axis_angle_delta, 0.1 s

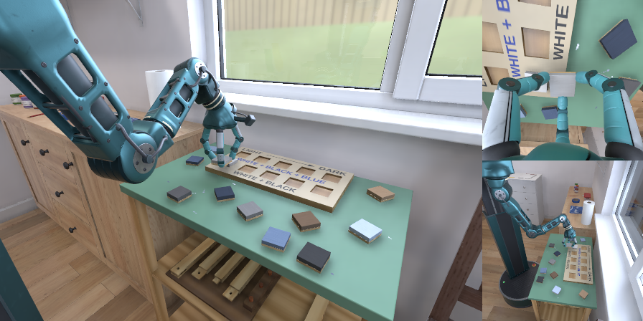R 360 344 819, 0 0 -100, -94 -33 0, 47, tips 0 -33 152, 28 16 152, -26 15 152. Base. Camera 275 -314 1107, 19 89 -41, 98 -22 -1

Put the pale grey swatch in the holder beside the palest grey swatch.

position: 4.6 -0.3 -0.4; rotation: -0.02 -0.04 -1.00 4.3; gripper: 3.2; thumb: 0.0 0.6 -0.2; index: -0.7 -0.4 -0.2; middle: 0.3 -0.2 -0.1
base: 0.0 0.0 0.0
